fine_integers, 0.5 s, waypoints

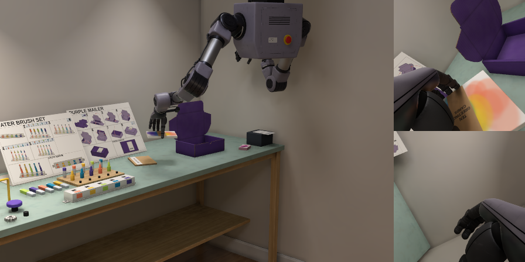R 523 -236 495, 36 -11 -92, 77 59 24, 46, tips 15 16 124, 23 77 125, 5 78 125, -14 78 121, -35 78 109. L 341 400 153, 9 0 -100, -94 34 -8, 96, tips 15 9 123, 26 -109 123, 5 -109 124, -16 -108 122, -39 -100 104. Base. Camera -2044 1593 693, 85 -50 -19, -51 -86 0
52333,-23627,49548,12724,24438,999,4650,1483,1611,12405,2324,7747,12541,500,7774,12495,-1355,7799,12147,-3465,7842,10923,34078,40033,15311,-17574,25184,-757,9600,1488,866,12337,2628,-10874,12267,500,-10912,12372,-1630,-10831,12152,-3929,-10007,10428,0,0,0

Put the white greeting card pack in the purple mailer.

52386,-23592,49564,12727,24423,966,4640,1488,1590,12405,2341,7762,12543,500,7778,12491,-1375,7808,12148,-3478,7854,10922,34136,40085,15400,-17572,25175,-802,8742,1416,-743,12535,2730,-10045,12490,500,-10410,12460,-1634,-9767,12424,-3993,-10143,10355,-8765,5423,-2630
